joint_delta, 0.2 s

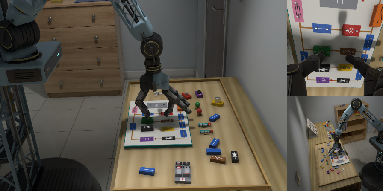R joints 33 39 15 115 -20 27 -2, 619 -212 70, 2 0 -100, 100 -4 2, 52, tips 0 -38 175, 30 125 157, 0 38 178, -30 124 157. Torso joints 487. Base. Camera 579 -1378 708, -1 90 -43, 100 -2 -6

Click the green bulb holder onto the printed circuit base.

R502499500504501491499505t500496502i500500500m500501500r500500500 T499 B500500500
